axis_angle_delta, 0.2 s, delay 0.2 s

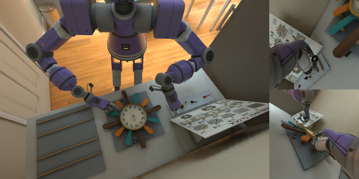R 356 -85 19, 22 48 -85, 35 77 53, 0, tips 33 78 95, 29 109 122, 5 40 64, -10 37 58. L 346 294 50, -12 39 -91, -96 -29 0, 13, tips 17 -26 107, 18 -66 108, 7 -43 64, -10 -42 57. Base. Camera 625 34 785, -48 3 -88, 0 100 3

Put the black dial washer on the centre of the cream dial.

right position: 0.1 0.3 -0.6; rotation: -0.93 0.34 -0.12 1.8; thumb: 0.0 0.0 0.0; index: 0.1 0.3 -0.1; middle: 0.0 0.0 0.0; ring: 0.0 0.0 0.0
left position: 2.5 -10.5 1.8; rotation: -0.51 -0.06 -0.86 20.4; gripper: 0.0; thumb: 0.0 -0.3 -0.2; index: 0.1 0.6 -0.3; middle: 0.0 -0.1 -0.1; ring: 0.0 -0.1 -0.1
